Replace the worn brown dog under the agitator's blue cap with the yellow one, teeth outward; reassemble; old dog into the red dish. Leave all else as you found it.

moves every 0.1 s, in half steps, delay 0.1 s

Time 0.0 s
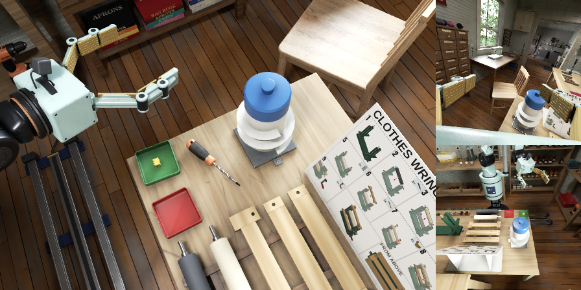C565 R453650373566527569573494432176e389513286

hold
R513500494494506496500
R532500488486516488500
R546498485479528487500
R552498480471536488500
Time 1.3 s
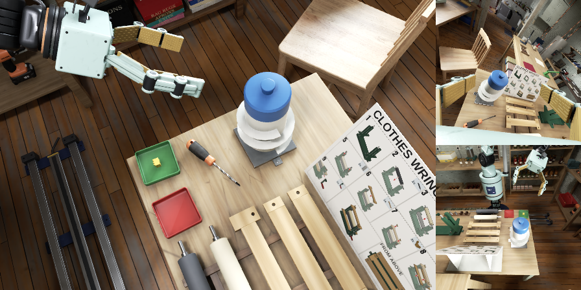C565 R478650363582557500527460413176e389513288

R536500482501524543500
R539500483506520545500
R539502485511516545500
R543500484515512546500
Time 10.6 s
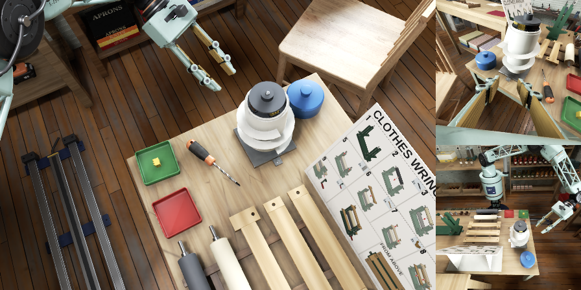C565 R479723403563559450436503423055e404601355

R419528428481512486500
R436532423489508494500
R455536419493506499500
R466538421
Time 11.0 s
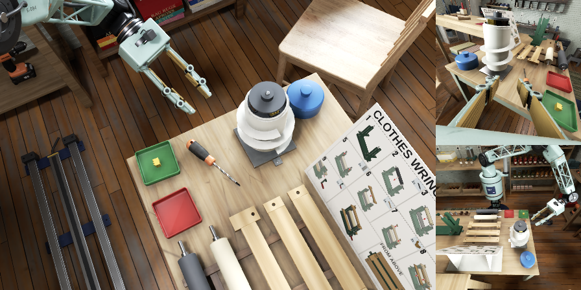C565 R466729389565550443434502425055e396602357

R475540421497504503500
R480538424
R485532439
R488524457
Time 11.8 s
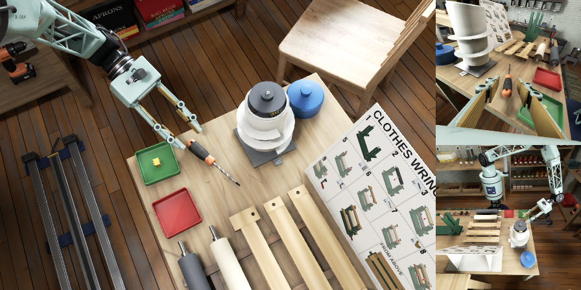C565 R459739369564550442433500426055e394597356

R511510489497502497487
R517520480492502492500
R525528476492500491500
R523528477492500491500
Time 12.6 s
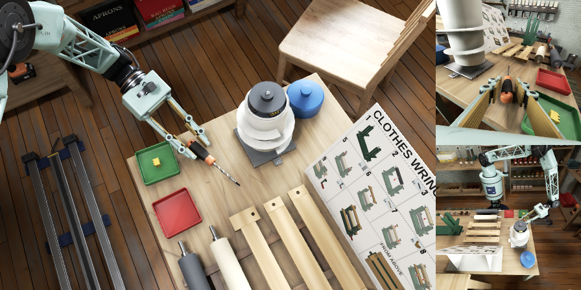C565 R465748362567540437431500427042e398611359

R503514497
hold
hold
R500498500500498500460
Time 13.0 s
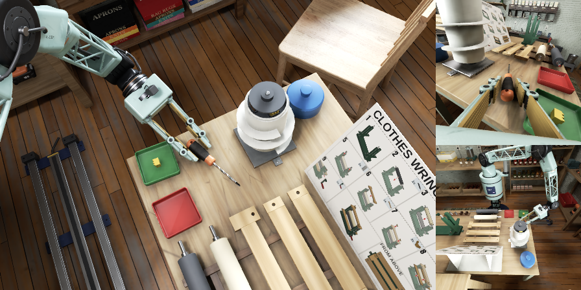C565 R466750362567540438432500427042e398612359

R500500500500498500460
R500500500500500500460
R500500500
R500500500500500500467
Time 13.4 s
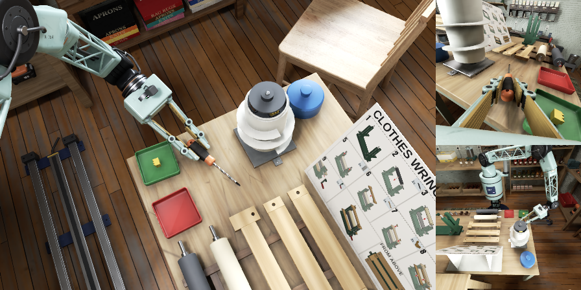C565 R466750362567540438432500427032e398612359

hold
hold
hold
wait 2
R503500503500506500500
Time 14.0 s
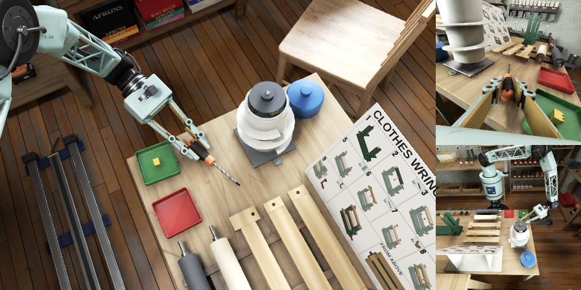C565 R466750362567540438432500427031e398612359

R505500507501512502500
R510500509501518502500
R510500509500518500500
R509500507499514498500
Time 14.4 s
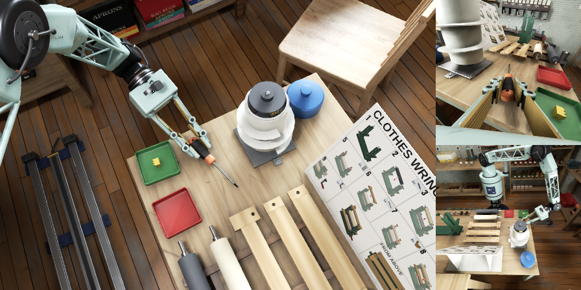C565 R467750364560541432425500434031e401615359

R506500504499510498510
R503500503499504498507
R503500501
hold
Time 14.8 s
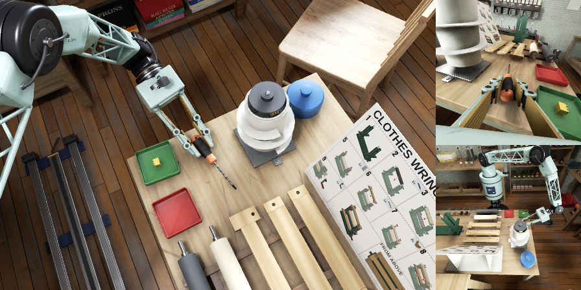C565 R468750365555541427420500439039e405619359

hold
R500502500492498492500
R498506501483500486500
R499510503474500481500
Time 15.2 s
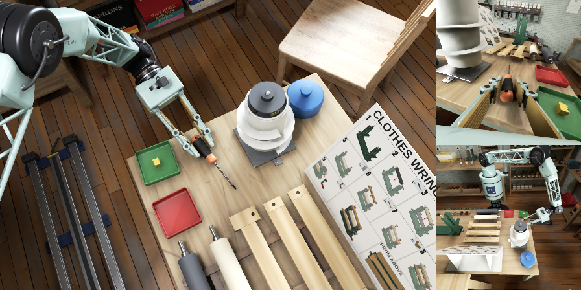C565 R468750364557536426421500439039e405621360

R498508501468498477500
R498508501472496480500
R498508501480498483500
R500502500489498489500
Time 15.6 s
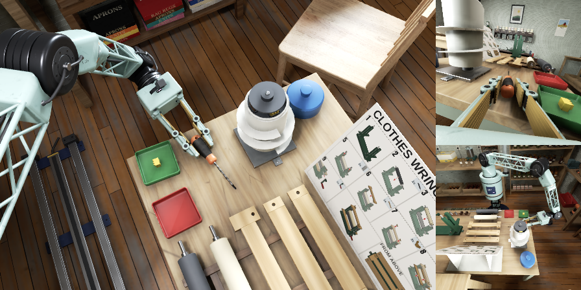C565 R468752365560514422421499439039e402642363

R500502500494498496461
hold
R500502500
hold
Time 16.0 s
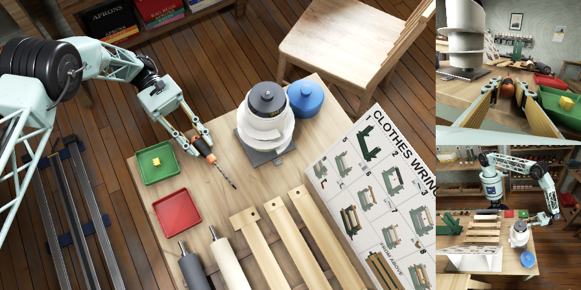C565 R468752365561509421421499438032e402648364

hold
hold
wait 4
R500478500
R500452500
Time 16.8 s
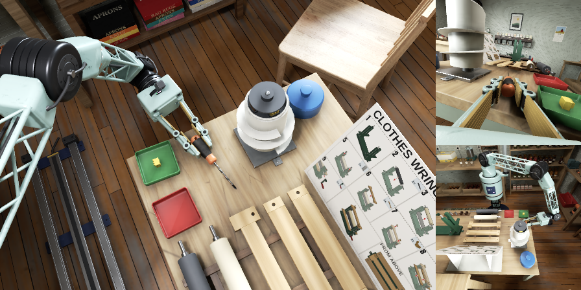C565 R468752365561509422421499438031e401647364

R500430500504500498500
R502420499508504494500
R504408498526512485500
R506400498543522473500
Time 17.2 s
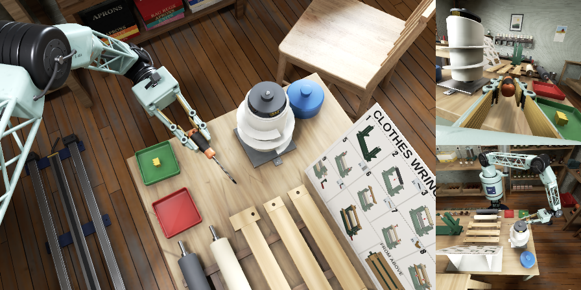C565 R468739365562510422422503438031e401634363

R505400496553528466500
R506408498558532462500
R506416498557534460500
R506422498555538461500
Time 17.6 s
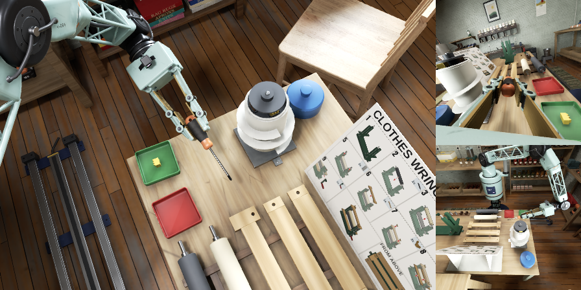C565 R469716364551530420419547466031e407600354

R506426498553540460500
R506430498551542461500
R506434498549544462500
R504434498547546462500
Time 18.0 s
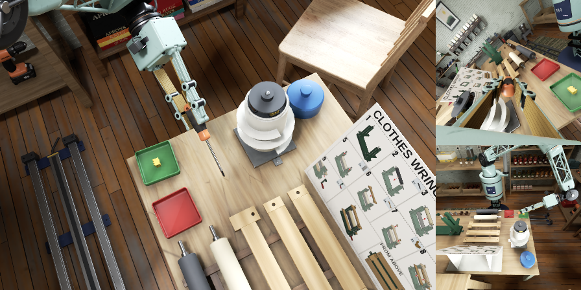C565 R470702363541546421432573507031e410584346

R504436498545548463500
R506438498543550464500
R510440498542554467500
R513442499540554467500
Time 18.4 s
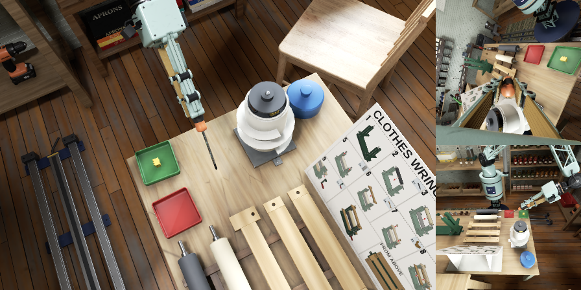C565 R471687363528565429470576558031e415561331

R513442501539556468500
R516444502537558469500
R520444502536560472500
R525446502535562474500
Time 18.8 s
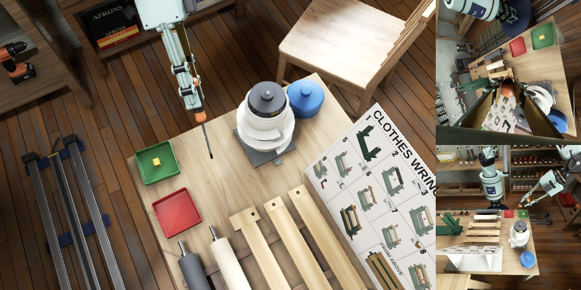C565 R474674363517579441518557580031e419547318

R528448503533564475500
R530450504531564476500
R535452505530564478500
R539452505528566479500
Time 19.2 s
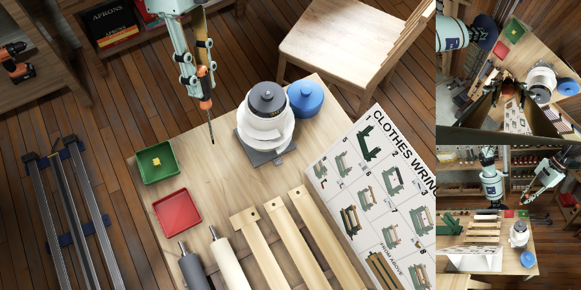C565 R480664364508588454559533573031e422539309

R544454507529568481500
R544456507528568484500
R551456508527568486500
R557458511525570487500
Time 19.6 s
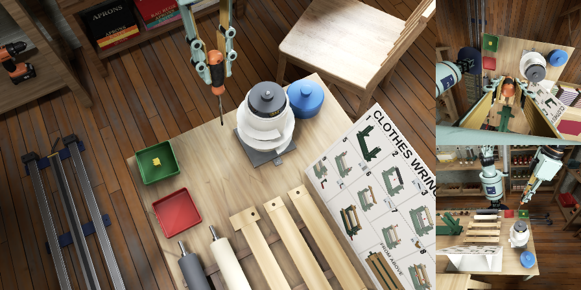C565 R489654365502596470592510538031e427532297

R564460512526572489500
R568462512524570490500
R575460513525566492500
R578466514523560492500
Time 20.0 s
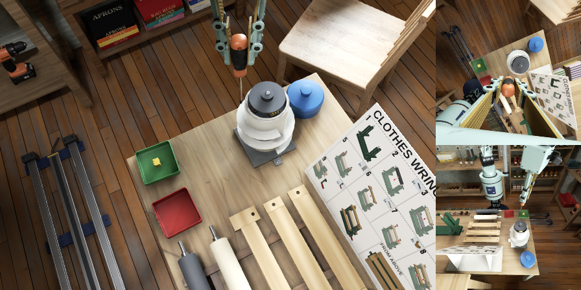C565 R504644368498600490598500479031e435529287

R559490512515540496500
R534518507507518497500
R513524505
hold
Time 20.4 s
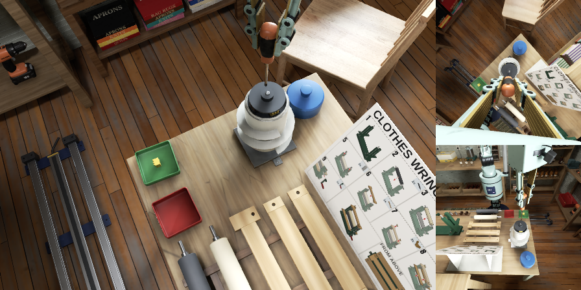C565 R515643370498600500589502455031e439530285

hold
hold
R500514500
R500524500
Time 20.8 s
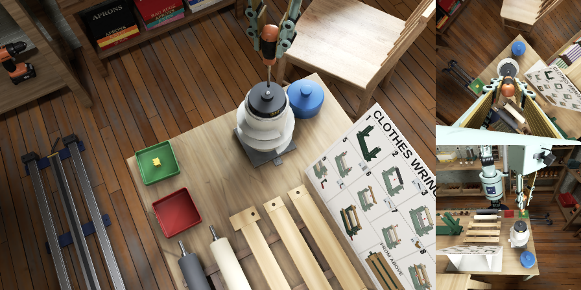C565 R515644370500600500589500455031e439530285

R500524500
R498516501
R500512500
R500514500500494500500
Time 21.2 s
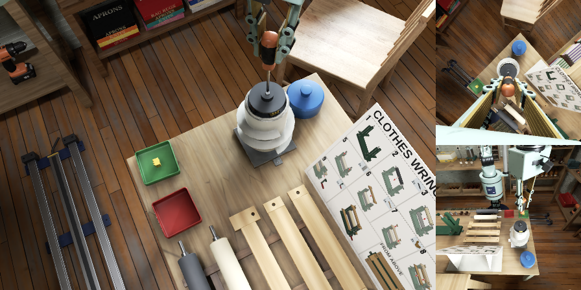C565 R515649370500600500589500455031e440531286

R500508500500466500500
R500506500500436500500
R500506500500422500500
R500506500500420500500
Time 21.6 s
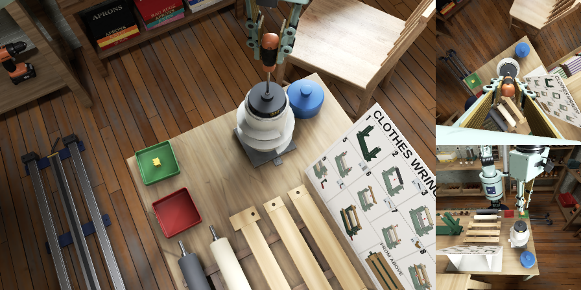C565 R515649370500600500599500486031e440531286

R500506500500418500500
R502506499500418500500
R502504499500418500500
R502504499500420500500
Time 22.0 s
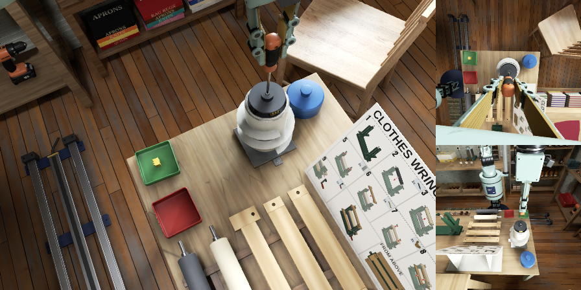C565 R516650370500600500589500545031e440531286

R501504502500420500500
R501504502500418500500
R501504502500418500500
R500504500500420500500
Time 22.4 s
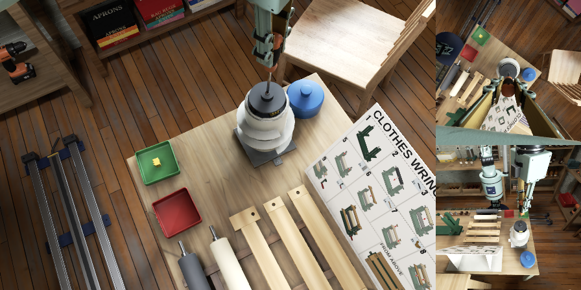C565 R516650370500600500547500589031e441532286

R500504500500420500500
R500504500500418500500
R501504502500418500500
R501504502500420500500
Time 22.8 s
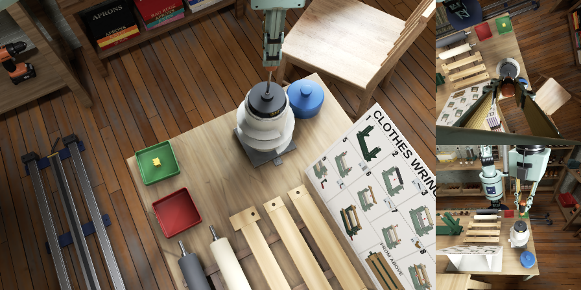C565 R516650370500600500495500600031e440532286

R501504502500420500500
R500504500500420500500
R500504500502418499500
R500504500500418500500
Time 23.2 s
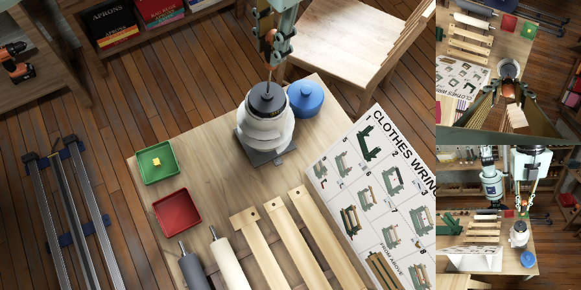C565 R516650371499600500439500579031e441532286

R501504502499420498500
R499504503499420498500
R498504501499420498500
R500504500500420500500
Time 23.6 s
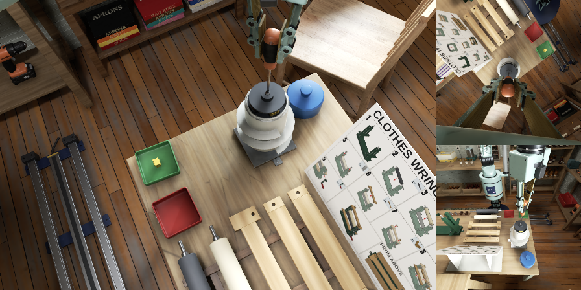C565 R516650371500600500404500529031e440532287

R500504500500418500500
R500504500500418500500
R500504500499420498500
R500504500500420500500
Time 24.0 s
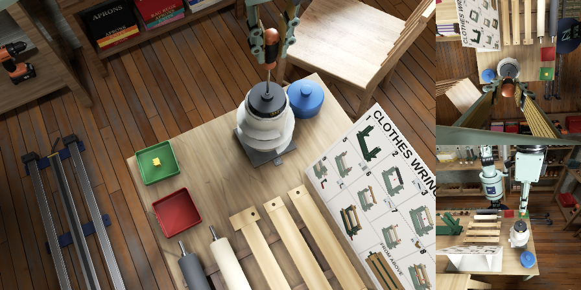C565 R516649371500600500408500461031e440532287

R500504500500420500500
R500504500500420500500
R498504501501418497500
R499504498501418497500
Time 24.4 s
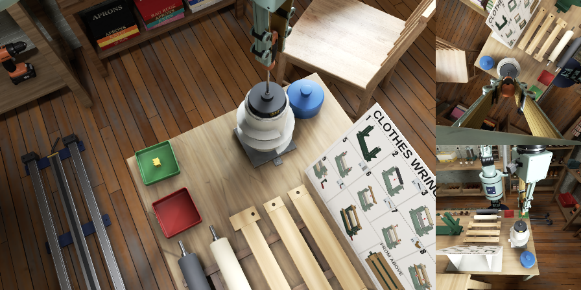C565 R515649371499600500440499420031e440532286

R500504500500420500500
R502504499500420500500
R500504500500420500500
R500504500501420497500
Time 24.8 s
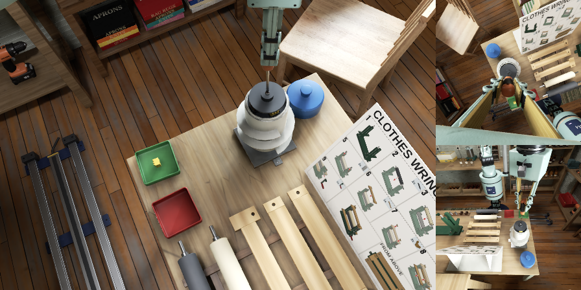C565 R515649371499600500505500400031e440532286

R500504500500418500500
R500504500500432500500
R500504500500464500500
hold
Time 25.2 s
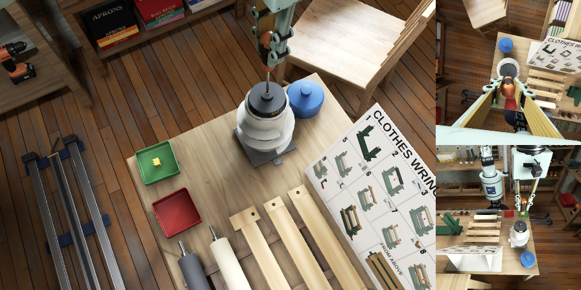C565 R515649370500600500555500416031e440531286

hold
R500498500500500500500
R500492500502506499500
R500492500502534499500
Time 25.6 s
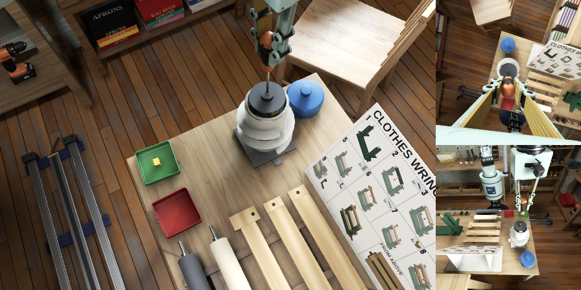C565 R515649370500600500556500417031e440531286

R500494500500564500500
R501500502500578500500
R499500503500580500500
R499500503500580500500
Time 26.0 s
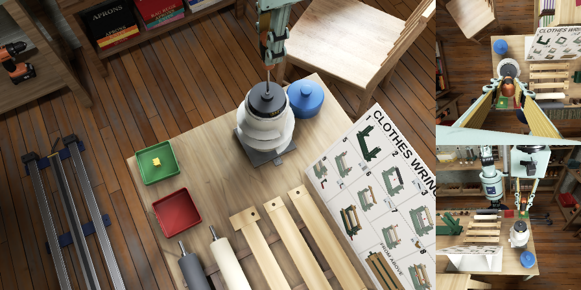C565 R515648371500600500511500401031e440531286

R500498500500580500500
R500498500500580500500
R500500500500580500500
R501500502500580500500
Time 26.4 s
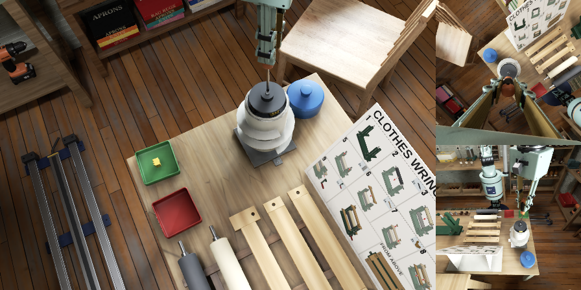C565 R515648371500600500452500412031e440531286

R503500501500580500500
R502498499500580500500
R502500499500580500500
R500500500501580502500
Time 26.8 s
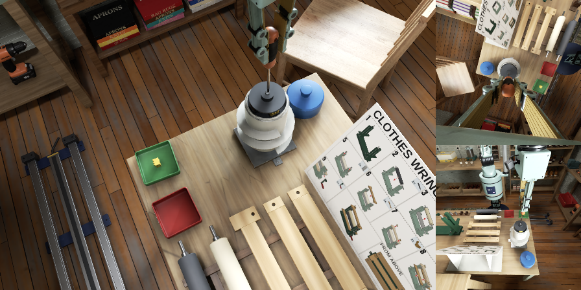C565 R516648371500600500414500449031e440531286

R501500502501580502500
R502500499500580500500
R502500499500580500500
R500500500500580500500
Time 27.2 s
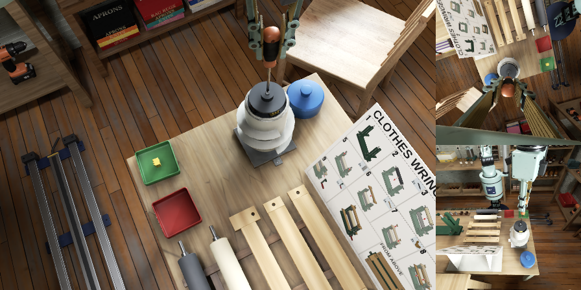C565 R516648371500600500401500516031e440531286

R500500500500582500500
R500500500500582500500
R502498499500580500500
R501498497500580500500
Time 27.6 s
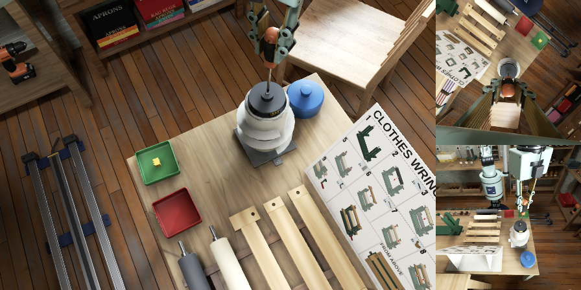C565 R516648371500600500429500570031e440531286

R499500498500580500500
R499500498500580500500
R500500500500580500500
R500500500500580500500
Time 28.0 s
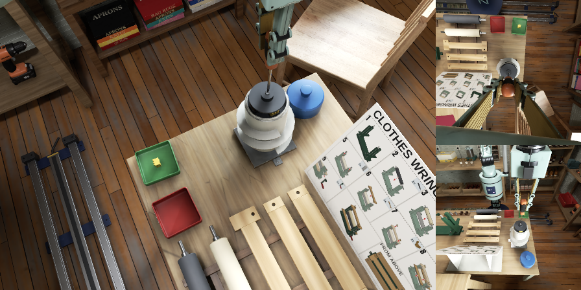C565 R516648370500600500483500598031e440531286

R500500500500580500500
R499500498500580500500
R499498498500580500500
R499498498500580500500
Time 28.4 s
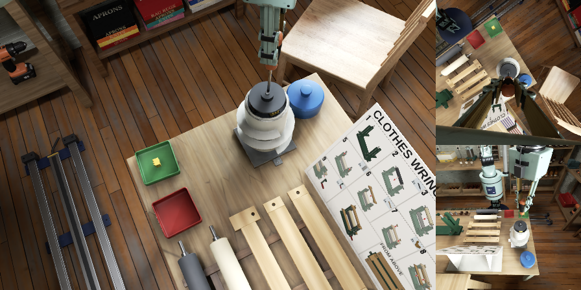C565 R516649370500600500535500594031e440531286

R500500500500580500500
R498502501500570500500
R498508501500540500500
R500512500500502500500
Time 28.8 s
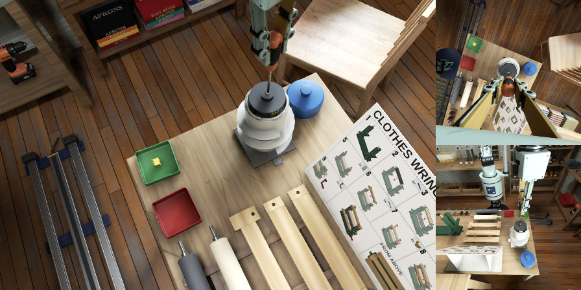C565 R516649370500600500581500558031e440531286

R502510499500460500500
R502506499500430500500
R500506500500420500500
R501506502500418500500
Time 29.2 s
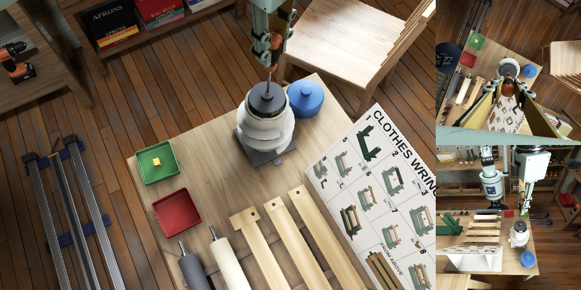C565 R516649370500600500560500580031e440531286

R501506502500418500500
R501506502500418500500
R500506500500418500500
R500506500500418500500
